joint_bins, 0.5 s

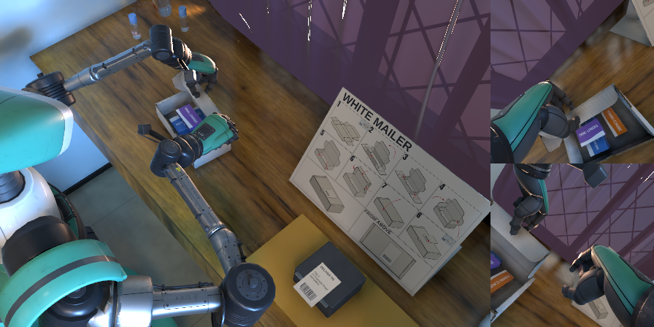R joints 77 30 -84 120 7 -80 79, 524 32 173, 47 8 -88, 86 18 48, 17, tips 15 24 124, 15 69 125, 6 44 74, -10 40 66, -22 39 60. L joints 51 34 -29 103 37 -94 28, 569 198 149, -12 1 -99, -99 7 12, 1, tips 15 -35 123, 16 -59 123, 6 -44 67, -10 -40 60, -21 -39 54. Torso joints 210. Base. Camera 120 -596 1185, 33 44 -84, 80 -60 0

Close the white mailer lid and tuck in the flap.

138 162 145 130 208 164 77 47 128 128 128 128 128 128 128 128 128 128 128 128 128 128 128 48 166 148 202 79 200 163 0 129 124 127 129 132 127 128 127 126 128 127 126 128 126 126 128 128 128 128
